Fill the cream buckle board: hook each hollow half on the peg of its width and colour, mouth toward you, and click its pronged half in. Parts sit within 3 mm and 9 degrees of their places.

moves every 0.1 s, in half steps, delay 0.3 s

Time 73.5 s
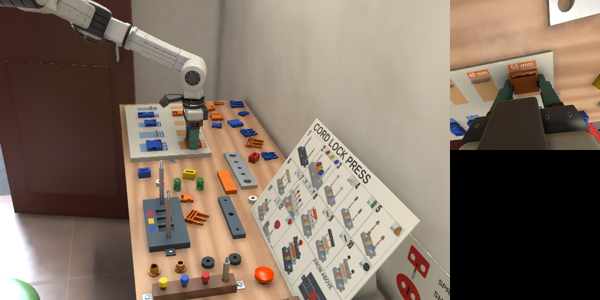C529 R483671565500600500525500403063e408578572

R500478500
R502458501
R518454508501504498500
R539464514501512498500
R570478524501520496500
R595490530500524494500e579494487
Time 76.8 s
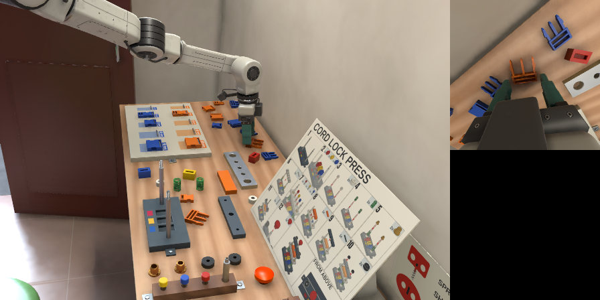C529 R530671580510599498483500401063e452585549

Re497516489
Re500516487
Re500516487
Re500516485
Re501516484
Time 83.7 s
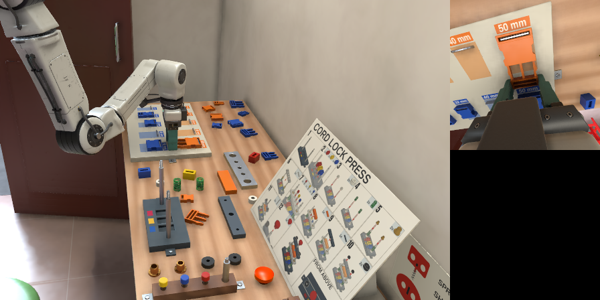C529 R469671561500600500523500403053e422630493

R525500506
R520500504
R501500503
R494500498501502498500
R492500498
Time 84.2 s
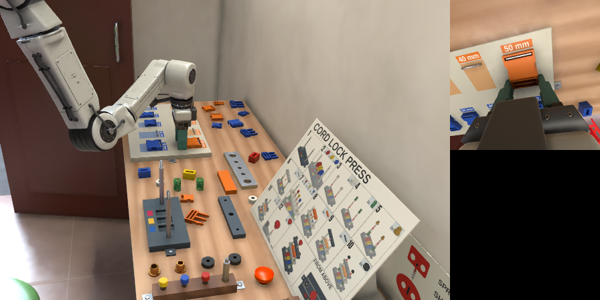C529 R475671563499600500523500403053e429628494

hold
hold
R496500499499502502510
R500500500
hold
hold
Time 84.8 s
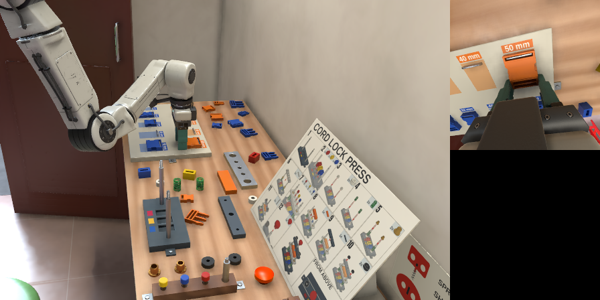C529 R475671563500600500524500403053e428629493

hold
R500498500
hold
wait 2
R500474500501500498492
R506452500
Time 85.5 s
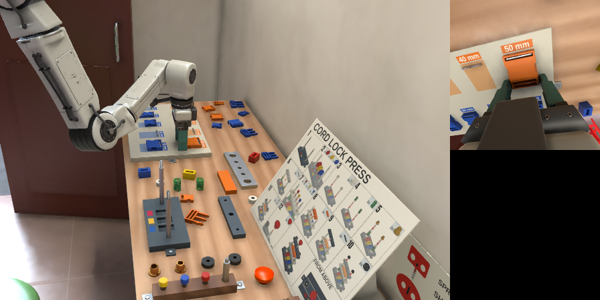C529 R475671563500600500523500403063e428628494

R530450503e546480500
R560464508501498498500e568470503
R593480512499496496500e582460507
R615492515501496496500e586452514
R632498508501496496500e586446514
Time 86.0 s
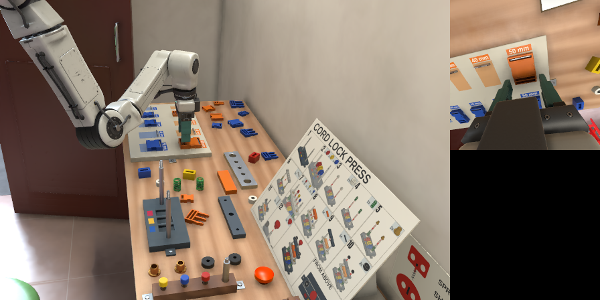C529 R481662563501600500523500403055e437625494

R635500498504496495500e578446512
R634498487504496493500e570446509
R632498481502496492500
R627500475502496494500
R618500472502496494500
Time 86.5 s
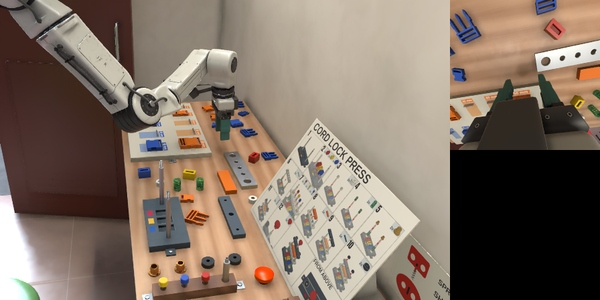C529 R514661564505600501527500404055e458611497

R592498474
R560500483501498496500
R533500489
hold
R503500499
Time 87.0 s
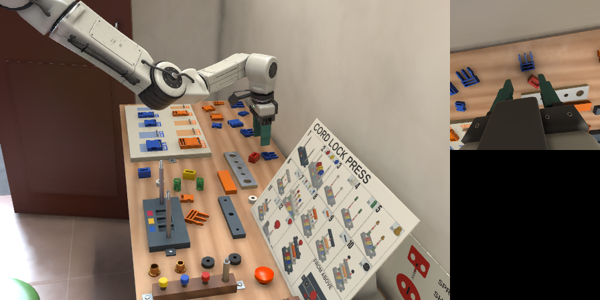C529 R540661558508600502529500404055e469599501

hold
hold
hold
R498530499498498508500
R496558499495494515500
R496566499496496513500
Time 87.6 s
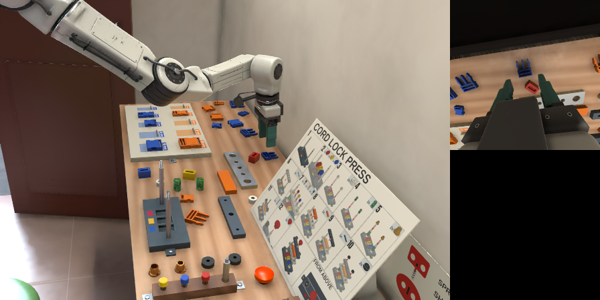C529 R543661557509600503530500404055e471597502

R496554499498498508473
R498534499
R500512500
hold
hold
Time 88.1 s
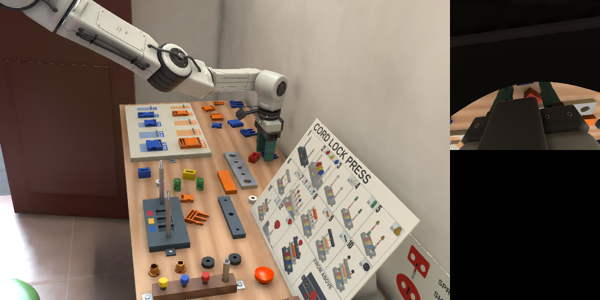C529 R542675557500600500532500405055e471591515

hold
hold
hold
hold
R500472500
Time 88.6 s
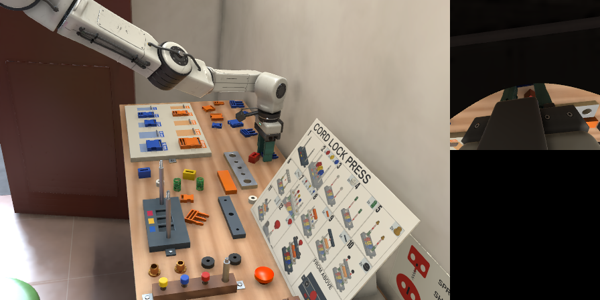C529 R542675557500600500532500405036e471591515

R498442499e510508455
R491420501e511510445
R479414506
R448430517
R416456526499502502500
R389482534
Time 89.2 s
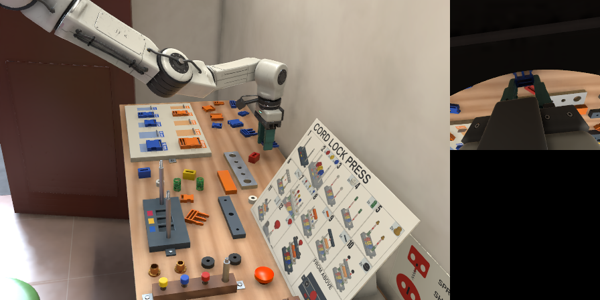C529 R541663557501600500532500405036e472593507

R377494539499502502500
R370500539499502502500e446556491
R370502539499502502500e446550498
R370502541500502500500e444546505
R369502543500502500500
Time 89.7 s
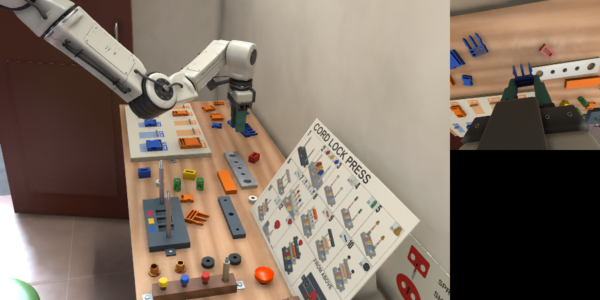C529 R512654567501600500531500405036e461608499

R372502540499502502500
R373502538499502502500
R372500540500502500500
R372500542500502500500e454522521
R372500540e462516522
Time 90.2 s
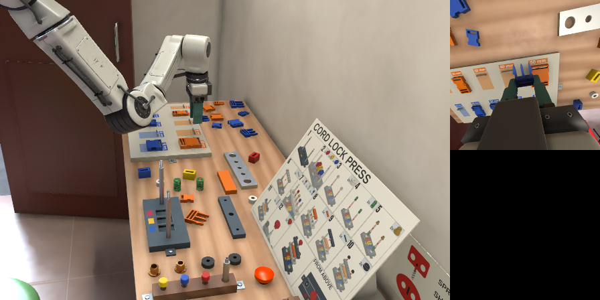C529 R479654577500600500529500404036e445619502

R373500538499502502500e473510521
R375502538500504500500e478504524
R379508538e475504526
R400530532
R426550523
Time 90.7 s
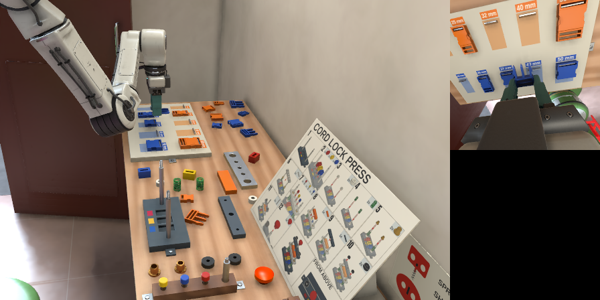C529 R445655588501600500526499404036e436623508

R458556512
R484548505
R496528501
R500510500500502500500
R500502500
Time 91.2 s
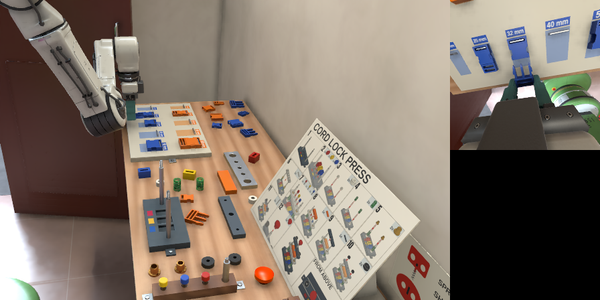C529 R428666593501600500526499403036e429625511

hold
hold
R503512499
R504522499
R514520502
R524510505
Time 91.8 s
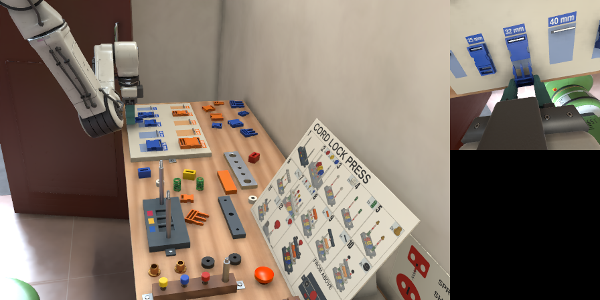C529 R428667593501600500525500403036e428626510

R531502508
R531502508e524490505
R527502508
R519502506
R504502501
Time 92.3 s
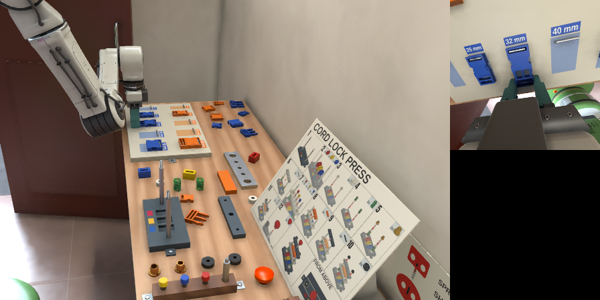C529 R433671594500600500525500403036e430625511

R495502496
hold
hold
R498500499500500500510
hold
